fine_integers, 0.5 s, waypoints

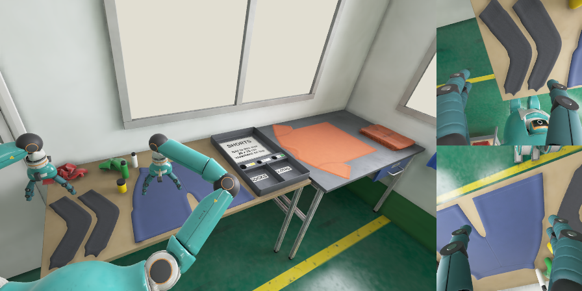R 459 -235 1003, 0 0 -100, 0 100 0, 126, tips 0 -75 146, 12 74 147, -12 74 147. L 477 185 1015, 0 0 -100, 0 -100 0, 126, tips 0 75 145, 12 -74 147, -12 -74 147. Base. Camera -291 -253 1727, 80 -23 -55, -22 -97 8
45880,-23475,100317,27,31414,8,12610,0,-7488,14559,1152,7361,14675,-1151,7362,14675,47685,18512,101508,-31414,-19,-4,12610,0,7514,14544,1151,-7403,14656,-1152,-7403,14656,0,0,0

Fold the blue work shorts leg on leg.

45876,-23460,100324,30,31412,3,12610,0,-7487,14559,1152,7360,14675,-1151,7360,14675,47673,18535,101510,-31416,-21,0,12610,0,7514,14544,1152,-7403,14656,-1151,-7403,14656,1009,-15,-466
